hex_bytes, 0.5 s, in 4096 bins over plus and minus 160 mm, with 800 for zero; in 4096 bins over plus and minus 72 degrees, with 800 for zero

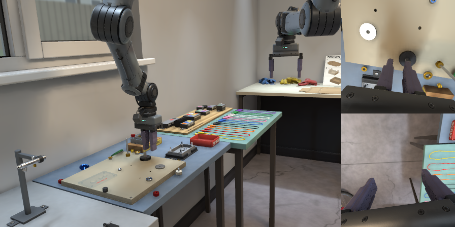R 453 140 1260, 0 100 0, -92 0 40, 94. L -99 369 1126, -1 100 0, -86 0 52, 23. Base. Camera 1239, -1 21 98, 100 6 0

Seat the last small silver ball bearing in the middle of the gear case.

800800800800800800000D2D9A688F8037FD70FC23800800800
